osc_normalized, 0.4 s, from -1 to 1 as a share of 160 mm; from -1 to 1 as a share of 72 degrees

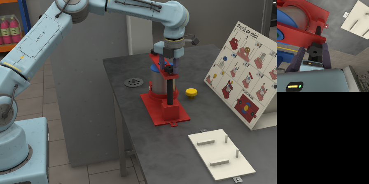R 652 138 207, 0 0 -100, 56 -83 0, 50. Base. Camera 309 -951 736, 17 87 -47, 97 -22 -5

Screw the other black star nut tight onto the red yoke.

[0.051, 0.042, 0.002, 0.000, 0.000, 0.391, -0.40, 0.000, 0.000, 0.000]
